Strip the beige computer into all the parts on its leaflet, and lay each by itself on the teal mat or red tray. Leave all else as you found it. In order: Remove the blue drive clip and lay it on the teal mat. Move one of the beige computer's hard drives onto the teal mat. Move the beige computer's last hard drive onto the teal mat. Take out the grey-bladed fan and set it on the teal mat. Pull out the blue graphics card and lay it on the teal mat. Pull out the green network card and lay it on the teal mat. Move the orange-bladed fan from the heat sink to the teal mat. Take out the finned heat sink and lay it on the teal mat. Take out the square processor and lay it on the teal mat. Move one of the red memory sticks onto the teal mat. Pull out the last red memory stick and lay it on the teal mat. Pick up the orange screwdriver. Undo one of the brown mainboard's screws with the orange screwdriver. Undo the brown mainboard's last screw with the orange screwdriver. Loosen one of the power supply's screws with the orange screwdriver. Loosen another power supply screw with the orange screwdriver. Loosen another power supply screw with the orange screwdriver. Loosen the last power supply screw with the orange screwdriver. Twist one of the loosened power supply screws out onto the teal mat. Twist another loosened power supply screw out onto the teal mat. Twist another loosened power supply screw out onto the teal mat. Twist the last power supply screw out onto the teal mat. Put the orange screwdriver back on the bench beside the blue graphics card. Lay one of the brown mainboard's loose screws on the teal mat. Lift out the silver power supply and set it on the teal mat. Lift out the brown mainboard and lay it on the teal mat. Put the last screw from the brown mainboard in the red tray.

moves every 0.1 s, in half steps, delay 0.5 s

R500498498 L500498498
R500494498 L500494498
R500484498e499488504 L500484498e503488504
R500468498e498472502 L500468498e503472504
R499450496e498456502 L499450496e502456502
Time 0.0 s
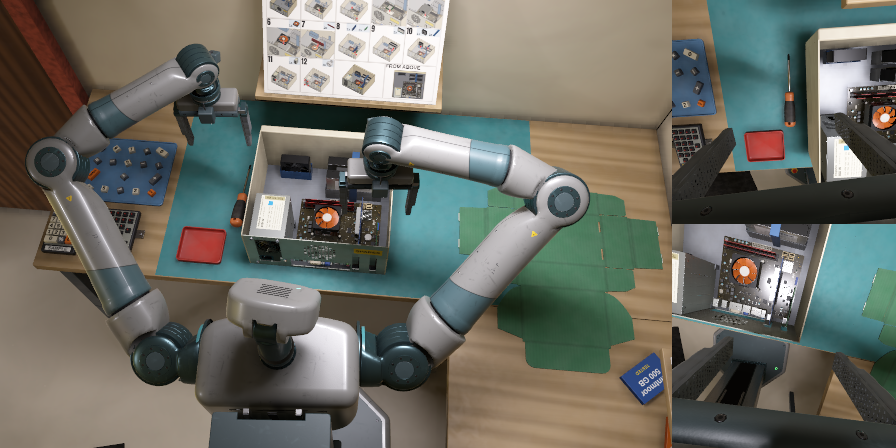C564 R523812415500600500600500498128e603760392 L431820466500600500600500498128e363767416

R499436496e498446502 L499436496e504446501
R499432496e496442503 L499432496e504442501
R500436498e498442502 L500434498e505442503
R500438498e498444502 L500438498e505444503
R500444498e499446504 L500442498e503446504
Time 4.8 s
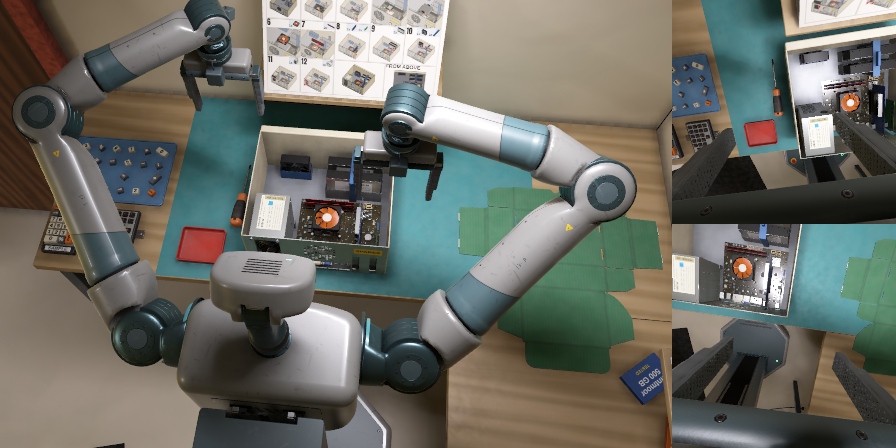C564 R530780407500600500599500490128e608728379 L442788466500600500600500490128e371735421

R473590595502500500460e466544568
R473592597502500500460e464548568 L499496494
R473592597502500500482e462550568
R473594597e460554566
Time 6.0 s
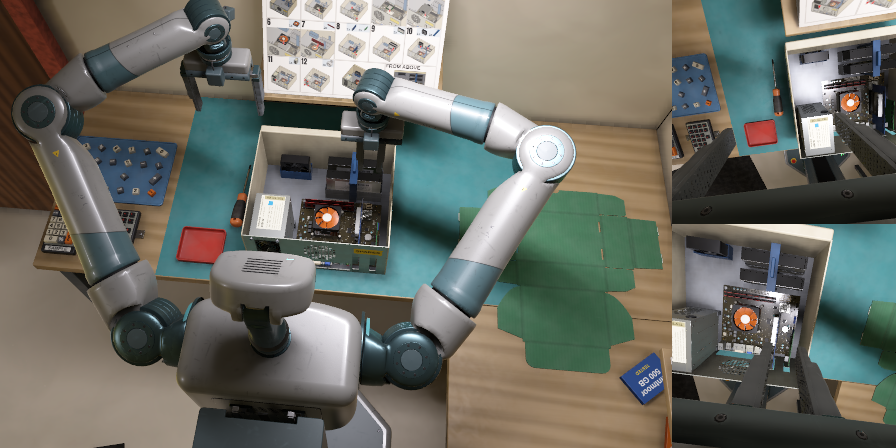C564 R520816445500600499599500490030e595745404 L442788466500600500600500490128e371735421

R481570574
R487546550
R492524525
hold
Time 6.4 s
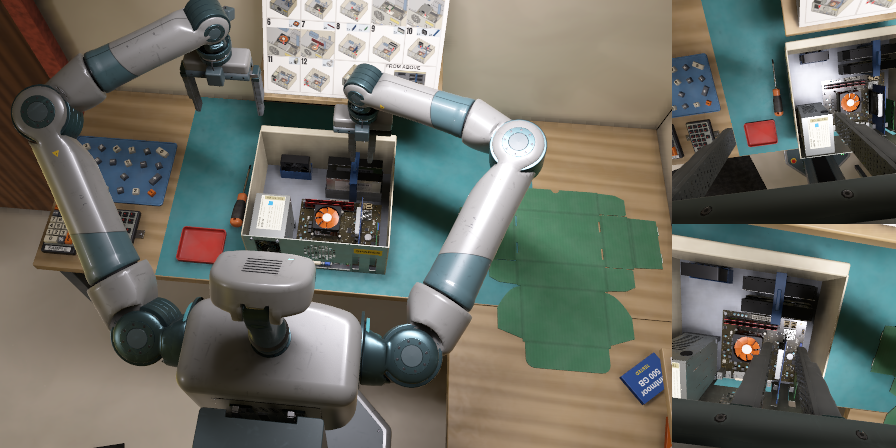C564 R516831461500600499599500490030e587754413 L442788466500600500600500490128e371735421

hold
hold
hold
hold
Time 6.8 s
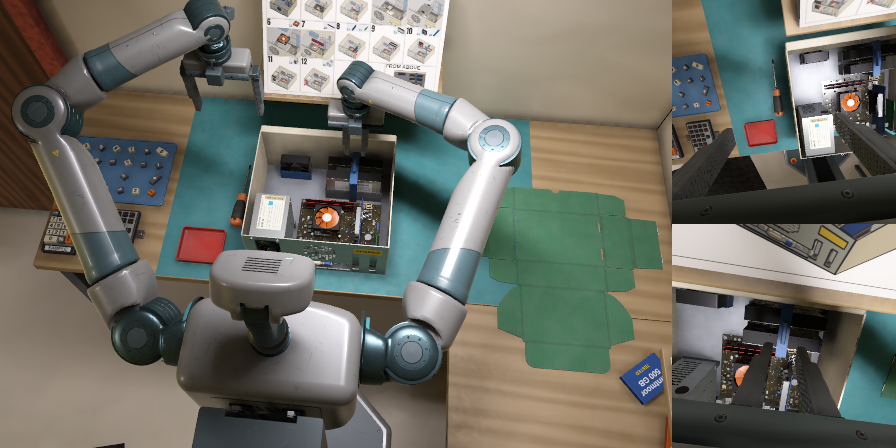C564 R513842473500600499599500490030e579763419 L442788466500600500600500490128e371735421

hold
hold
R502496496
hold
hold
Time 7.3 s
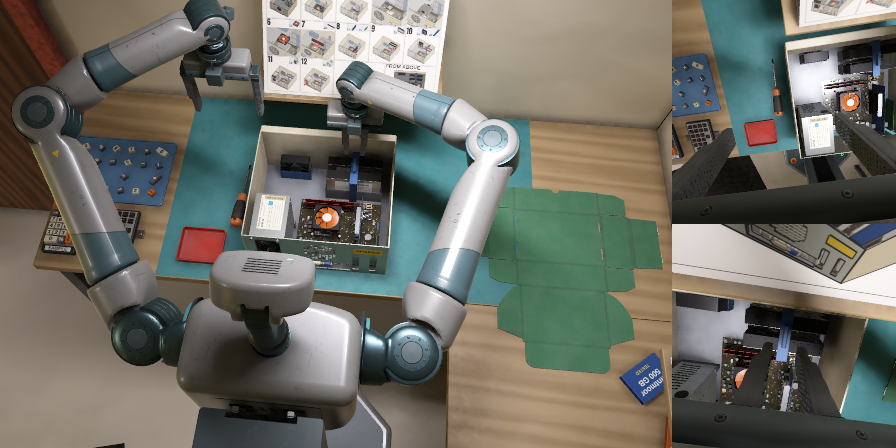C564 R512842473500600500599500490030e578764420 L442788466500600500600500490128e371735421

hold
R502530498
R502562500
R502586500e495550511
R502586500e493550511
R502576500e493542509
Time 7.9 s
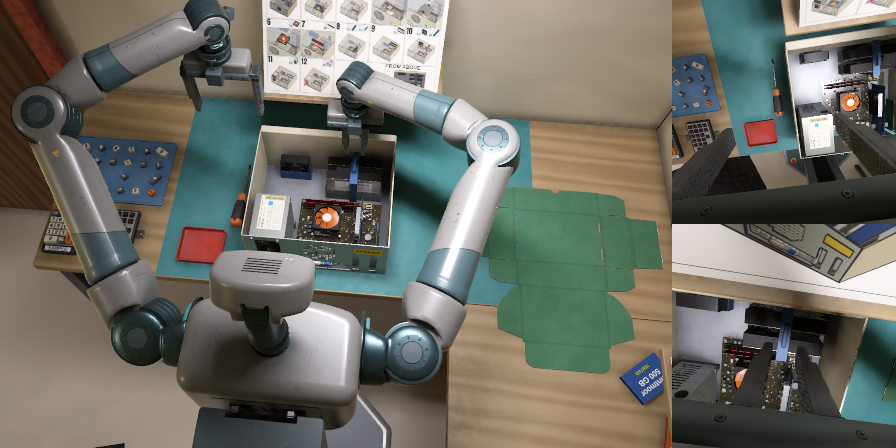C564 R513842473500600500599500490030e578764420 L442788466500600500600500490128e371735421

R502562498e495538507
R500540498e494524505
hold
hold
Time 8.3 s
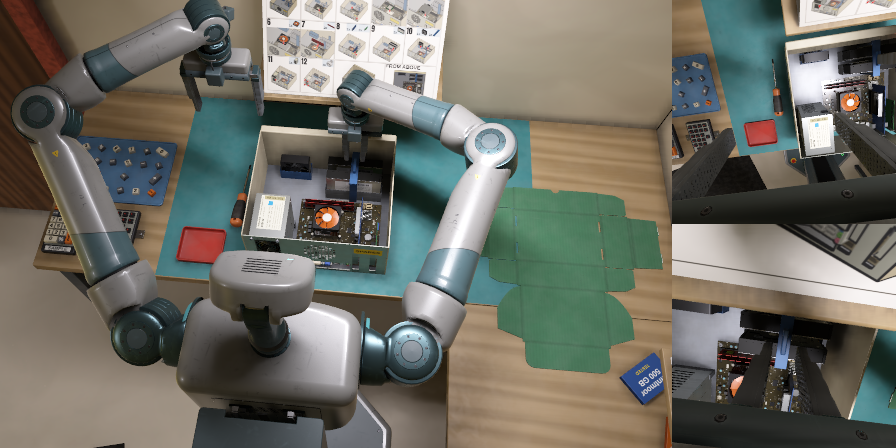C564 R513851474500600500599500490030e578768421 L442788466500600500600500490128e371735421

hold
hold
R502498498500500502470
hold
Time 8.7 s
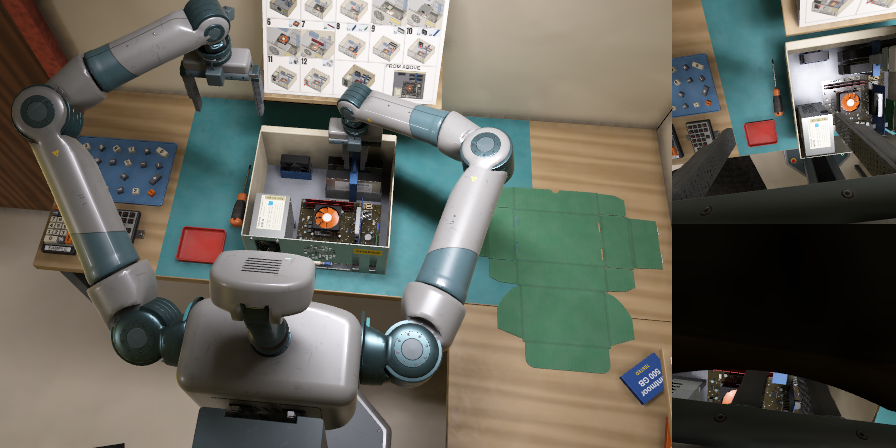C564 R513861474500600500599500490030e577773422 L442788466500600500600500490128e371735421

hold
hold
hold
hold
R500484498
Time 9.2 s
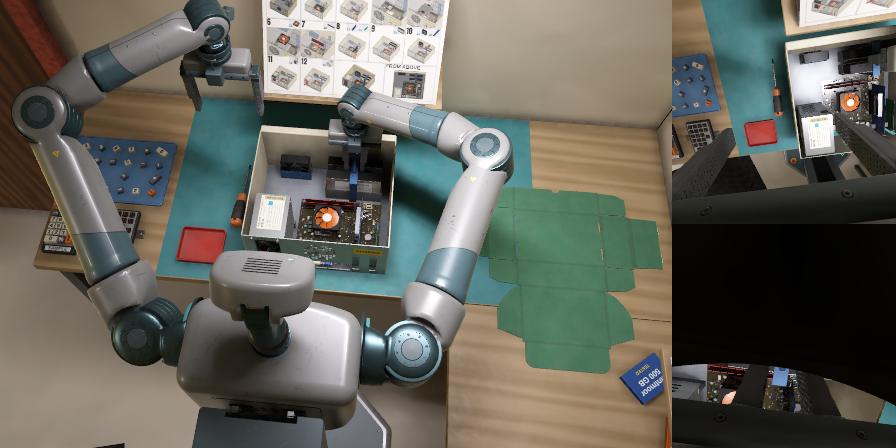C564 R513862474500600500599500490018e577774422 L442788466500600500600500490128e371735421

R500470498
R502454498
R504444496
R515428490
R529412483
R557410468
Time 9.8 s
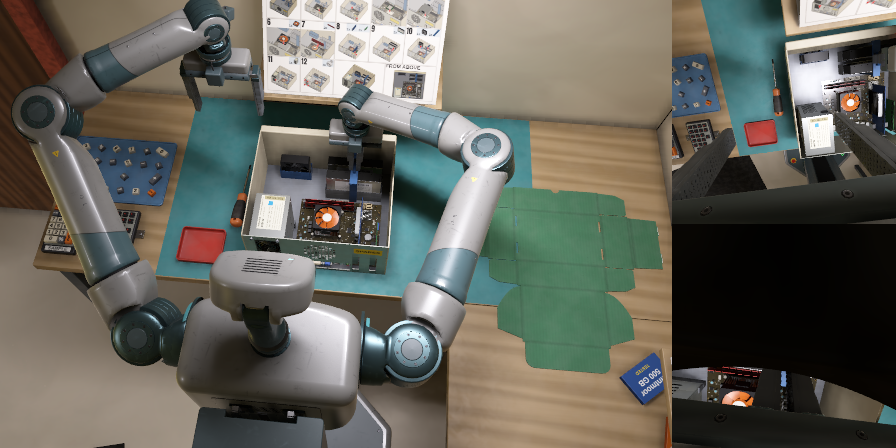C564 R513861474499600500599500490007e578774421 L442788466500600500600500490128e371735421

R584418456
R607440443e592466437
R620462436
R626488431
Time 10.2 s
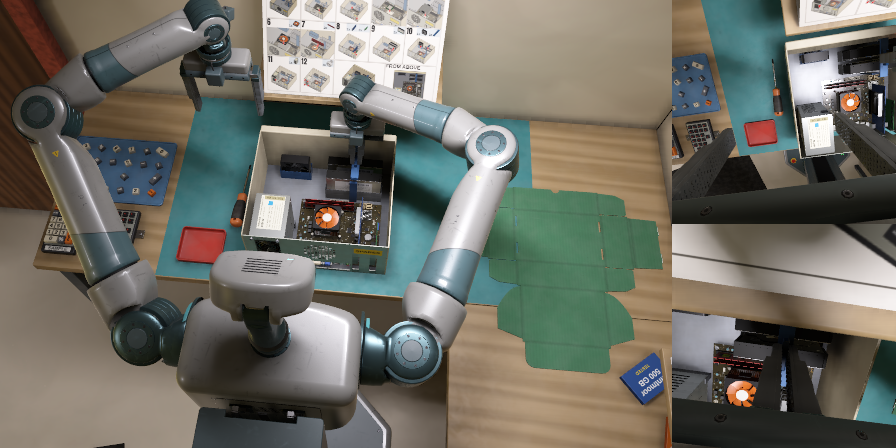C564 R514852473499600500599501490007e579769420 L442788466500600500600500490128e371735421

R628508431
R626526431
R622540432e590530417
R618554434500500498500e582536418
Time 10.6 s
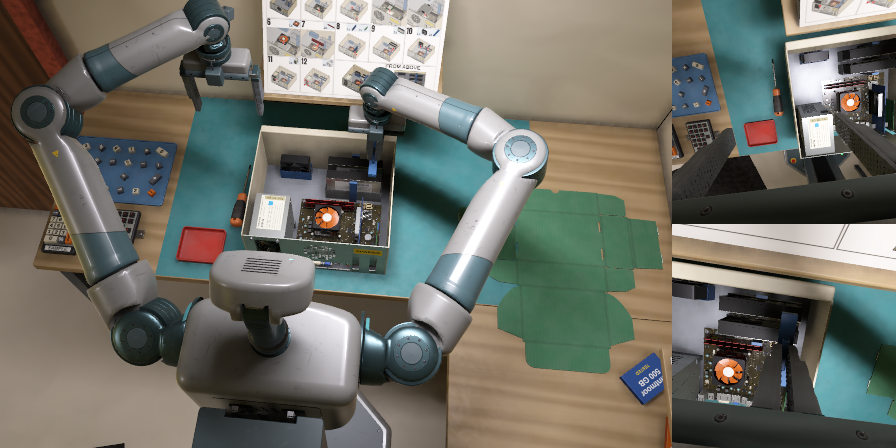C564 R527840467499600501599501490007e590763413 L442788466500600500600500490128e371735421

R612566437e574536418
R605580440
R597590444
R586602449
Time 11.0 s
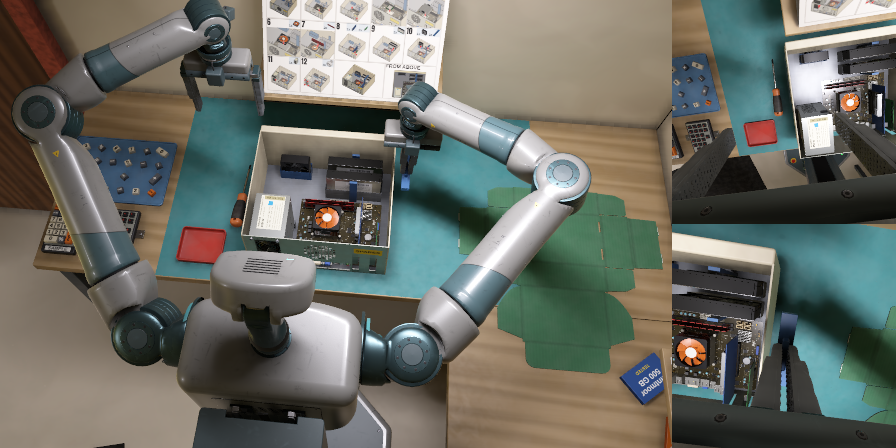C564 R547841456499600500599501490007e607763400 L442788466500600500600500490128e371735421

R576612456
R559620464
R542622474e511554487
R524606482e504544500
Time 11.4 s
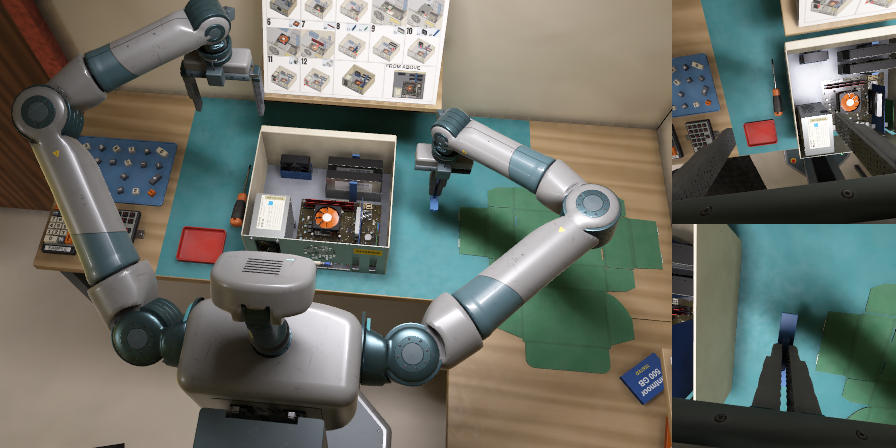C564 R565852447499600500599501490007e620769386 L442788465500600500600500490128e371735421

R511584489e495530511
R503558494e493526511
R500540498e493516513
R498522498e495510509
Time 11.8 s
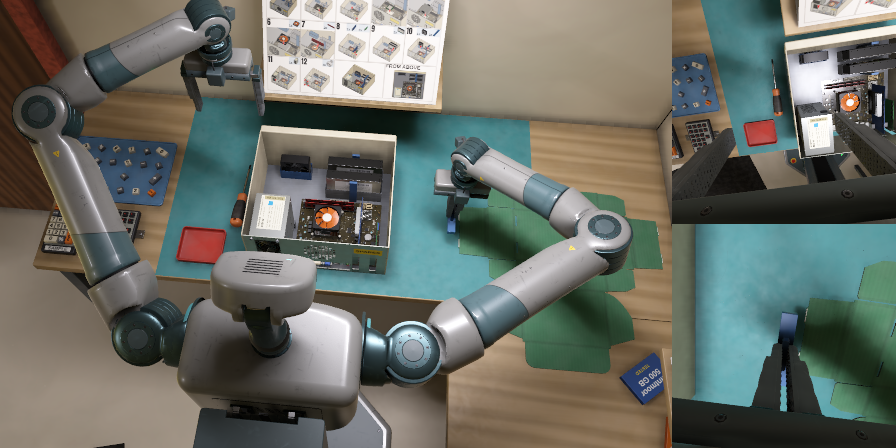C564 R577870440499600500599501490007e627778377 L442788465500600500600500490128e371735421

Re495508509
hold
hold
hold
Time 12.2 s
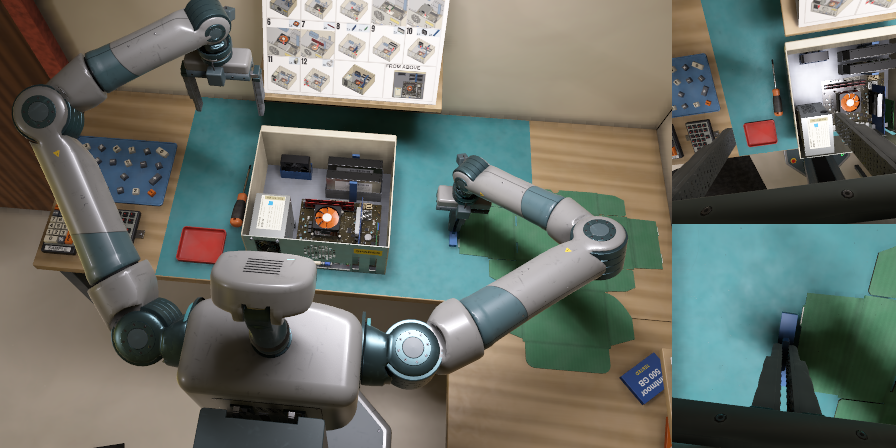C564 R579884439500600500599500490007e627783376 L442788466500600500600500490128e371735421

R500500498500500500516
hold
hold
R498498498
hold
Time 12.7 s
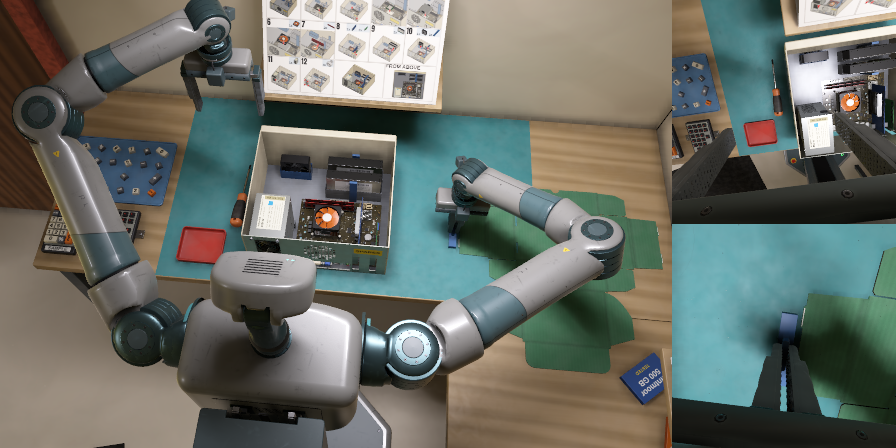C564 R579886439500600500599500490007e627785377 L442788466500600500600500490128e371735421

hold
hold
hold
R498498498
hold
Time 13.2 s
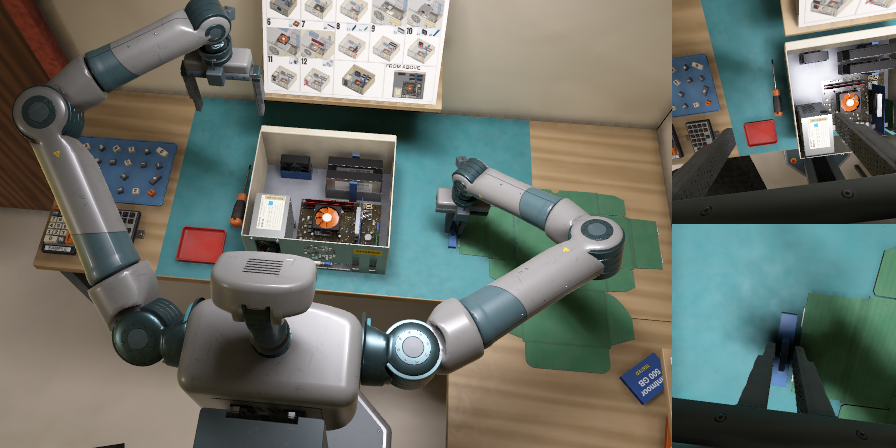C564 R579886439500600500599500490023e627785377 L442788466500600500600500490128e371735421

R496498498
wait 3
R500470498
R500442498500504500500
R498406500500518500500
R492386503500536500500
R475378514500552500500e493452509
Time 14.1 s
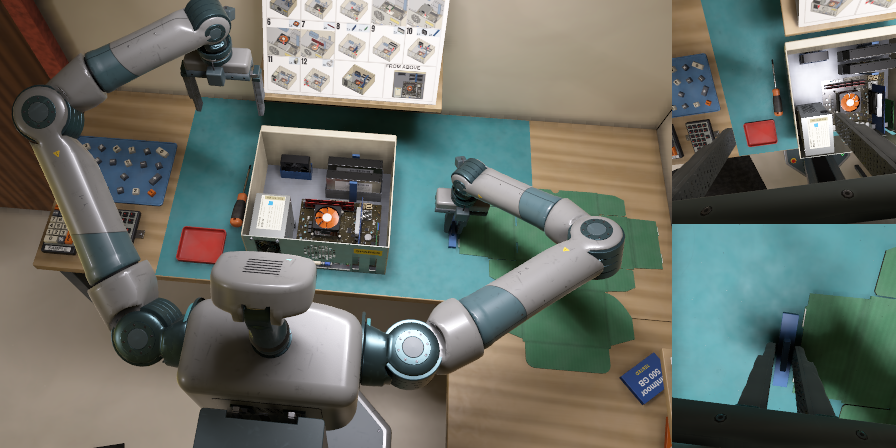C564 R579886439500600500599500490023e627785377 L442788466500600500600500490128e371735421

R455378531500562500509e477448534
R432388543500566500500e460448560
R415398552498568500500e447448575
R401412554498570500500e436450585
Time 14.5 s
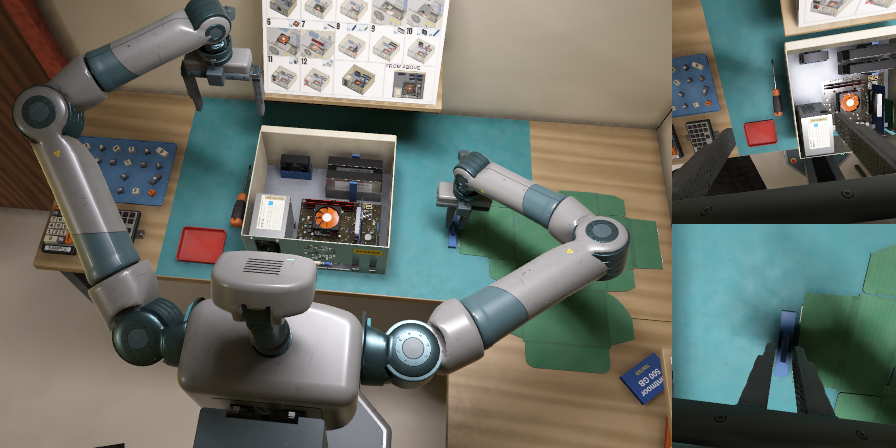C564 R579877439500600500599500485023e628782376 L442788466500600500600500490128e371735421

R391422555500570500500
R383432554500570500500
R376440552500570500500
R370452549500570500500
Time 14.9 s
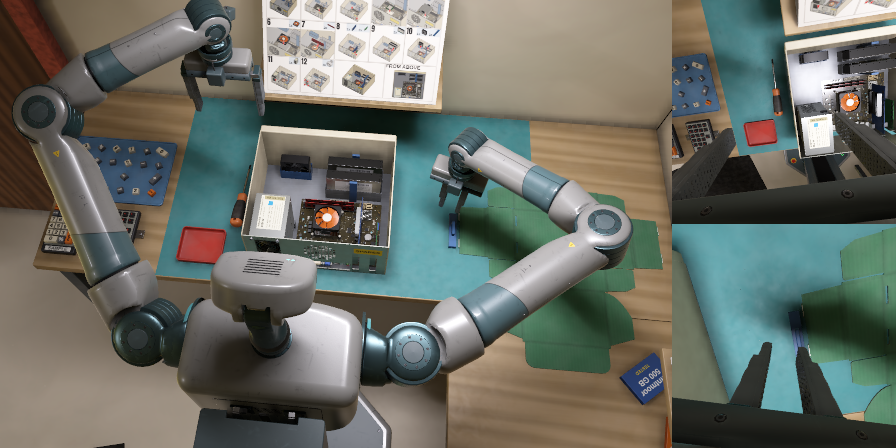C564 R572859444499600501589501454032e626774378 L442788465500600500600500490128e371735421

R366462545500570500500e398468588
R361472542500570500500e392470585
R361480540500570500500e385474581
R359488536500570500500
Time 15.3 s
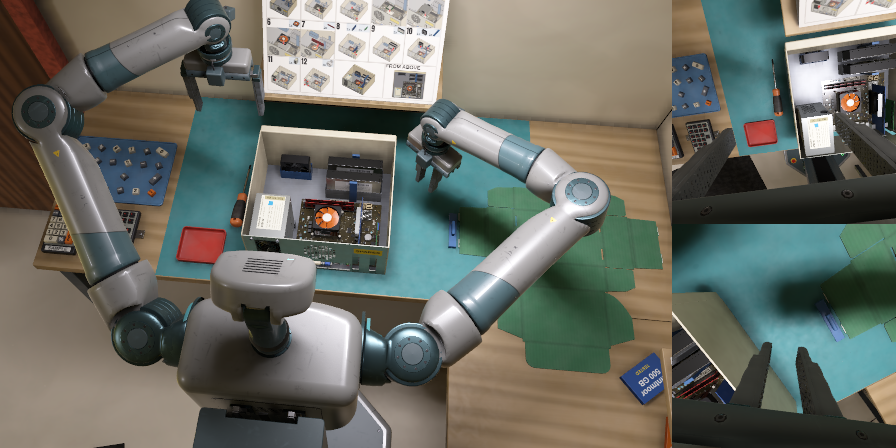C564 R555847453500600500565500424032e616767391 L442788466500600500600500490128e371735421

R361498534502568500500
R372506531502556502500
R392510527502540502500
R430508519502524502500
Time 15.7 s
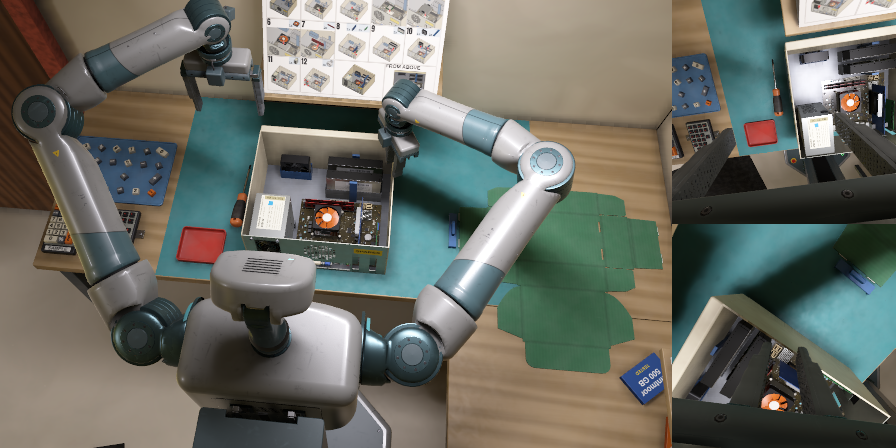C564 R534841461500600500532500405032e601761405 L442788466500600500600500490128e371735421

R463504510
hold
hold
hold
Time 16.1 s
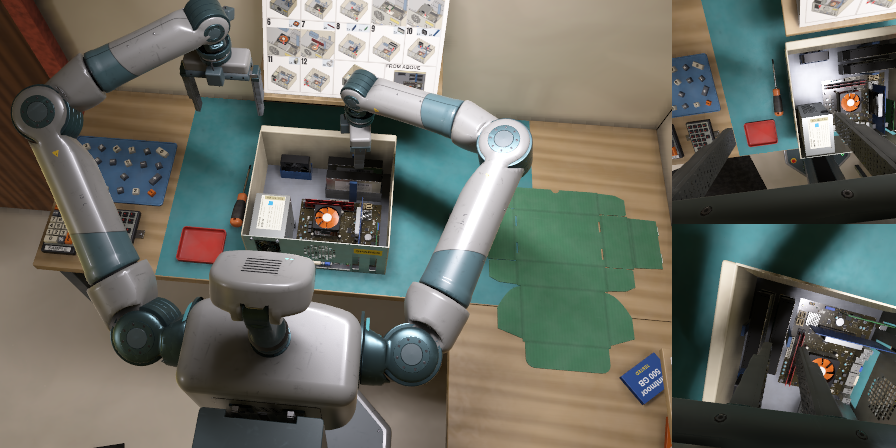C564 R513841467500600500497500400032e582759417 L442788466500600500600500490128e371735421

hold
hold
hold
hold
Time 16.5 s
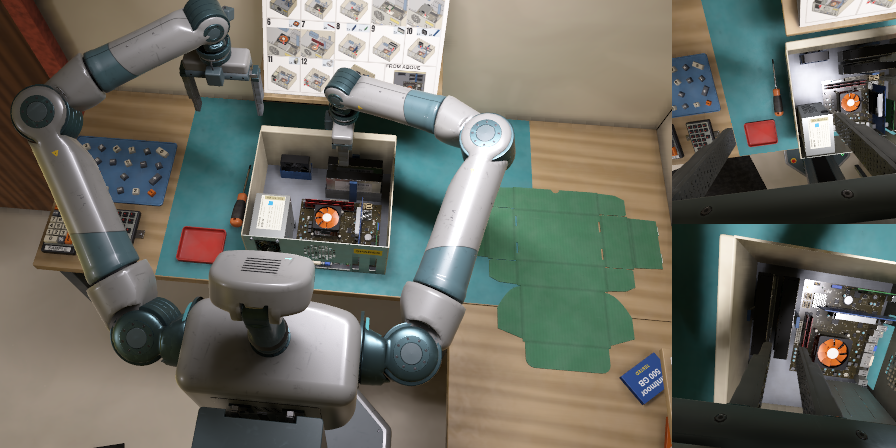C564 R506842469500600500490500401032e575759420 L442788466500600500600500490128e371735421

R504500496
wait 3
R500498498
hold
hold
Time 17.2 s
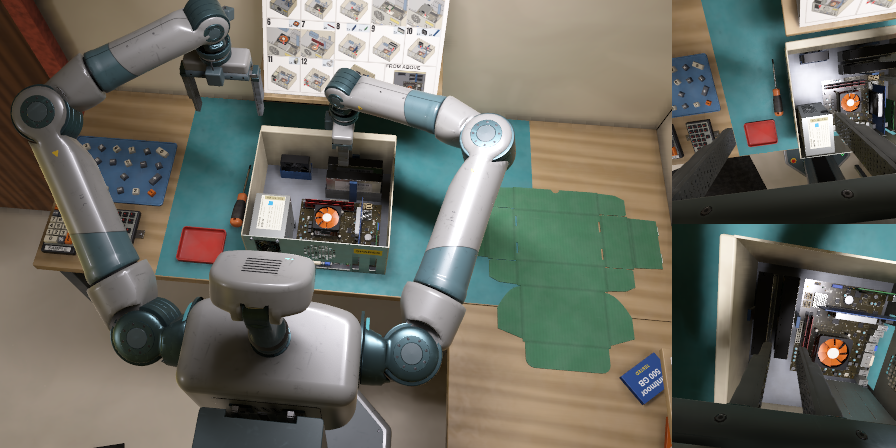C564 R506842469500600500490500401032e575760420 L442788466500600500600500490128e371735421

R500530498
R500564498
R500596498e489552515
R500606500498500500500
R502596500
R502578498
R500562498
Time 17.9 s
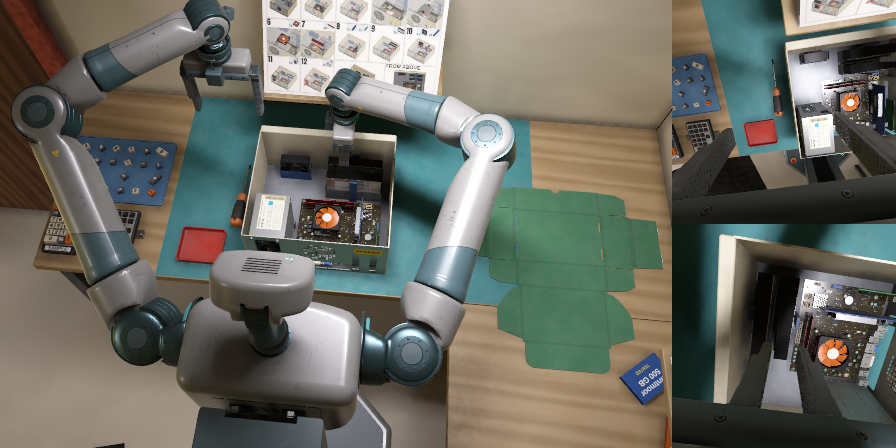C564 R506843469500600500490500401032e575760420 L442788466500600500600500490128e371735421

R500556496
R500552496
R502548498
R502534498
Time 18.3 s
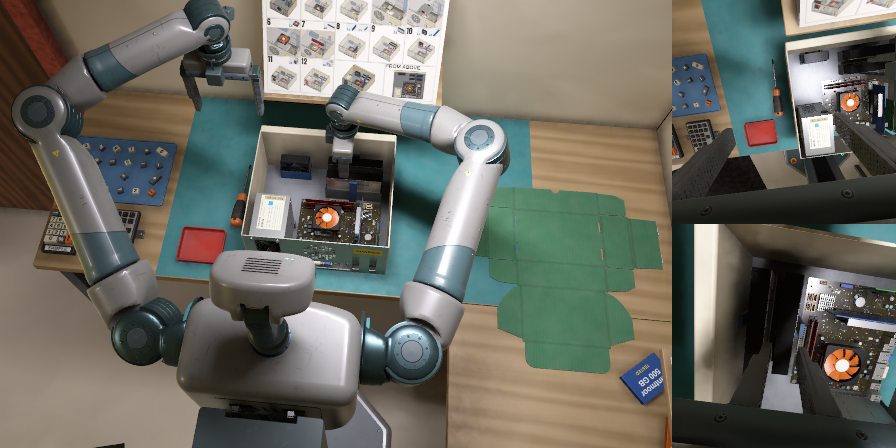C564 R506859469500600499490499401032e574768423 L442788466500600500600500490128e371735421

hold
hold
hold
hold
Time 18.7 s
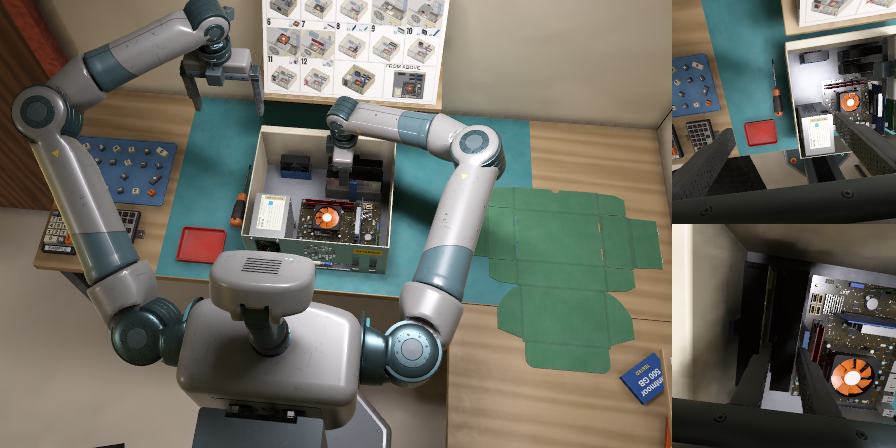C564 R506868469500600499490499401032e573774424 L442788466500600500600500490128e371735421

R500498498502500500468
hold
hold
hold
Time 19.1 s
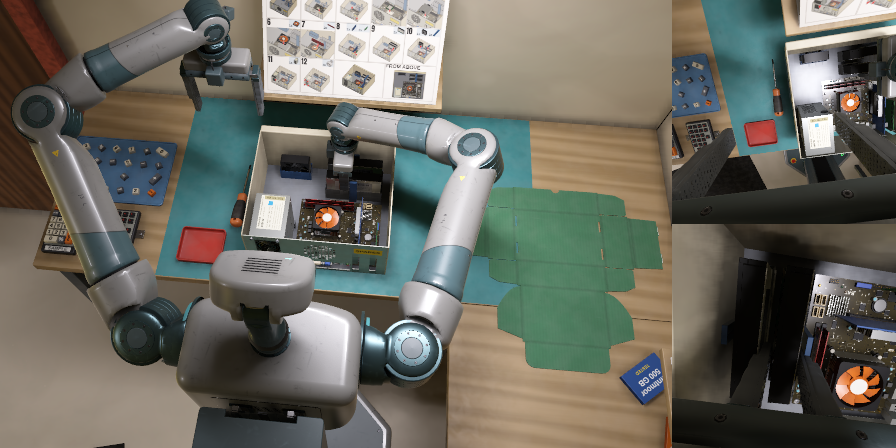C564 R506873469500600499490499401032e573777424 L442788466500600500600500490128e371735421

hold
hold
R500476498
R500450498
